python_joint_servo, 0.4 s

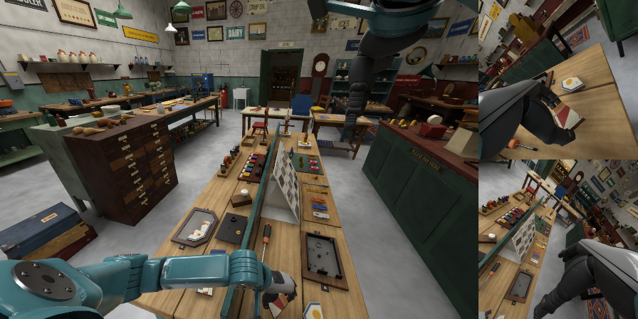R joints 118 -7 -60 59 62 -110 58, 484 46 589, 0 0 -100, 100 0 0, 96, tips 15 -12 123, 21 106 124, 4 106 125. L joints 23 35 -54 115 24 -62 22, 378 88 56, 1 0 -100, -78 63 0, 53, tips 15 -11 125, 21 -79 125, 4 -79 125. Torso joints 438. Base. Camera 108 50 663, 74 48 -47, 55 -84 0
right.servo_j([2.061, -0.118, -1.039, 1.030, 1.088, -1.919, 1.006])
right.gripper.move(0.096)
right.move_thumb(0.015, -0.012, 0.123)
right.move_index(0.021, 0.106, 0.124)
right.move_middle(0.004, 0.106, 0.125)
left.servo_j([0.404, 0.608, -0.944, 2.009, 0.415, -1.081, 0.377])
left.gripper.move(0.053)
left.move_thumb(0.015, -0.011, 0.125)
left.move_index(0.021, -0.079, 0.125)
left.move_middle(0.004, -0.079, 0.125)
torso.move(0.438)
base.move(0.000, 0.000, 0.000)

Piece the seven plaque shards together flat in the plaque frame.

right.servo_j([2.063, -0.119, -1.039, 1.026, 1.088, -1.920, 1.005])
left.servo_j([0.470, 0.816, -0.774, 2.226, 0.604, -1.239, 0.485])
left.gripper.move(0.038)
left.move_thumb(0.016, -0.025, 0.123)
left.move_index(0.021, -0.069, 0.124)
left.move_middle(0.004, -0.074, 0.124)
